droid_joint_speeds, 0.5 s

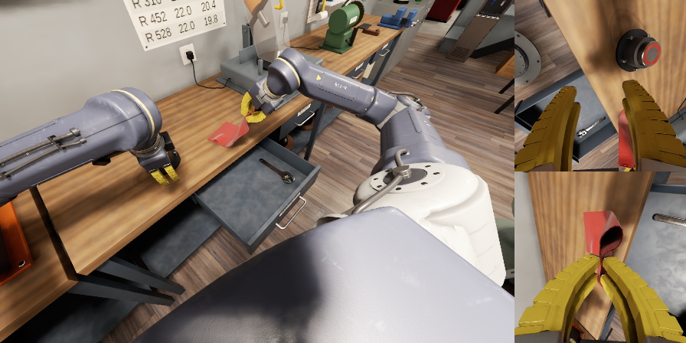R joints 44 65 -36 126 -147 94 97, 566 -361 1062, 57 16 -80, -78 -21 -60, 1. L joints 81 13 -78 120 113 -133 52, 508 -34 1063, 38 -4 -93, 92 -9 38, 67. Camera 80 -44 1477, 49 -36 -79, -59 -81 0

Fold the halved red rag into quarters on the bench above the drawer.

[0.81, -0.05, -0.23, -0.11, 0.13, 0.91, -0.29, 0.99, 0.00, 0.00, 0.00, 0.00, 0.00, 0.00, 0.00, 0.40]
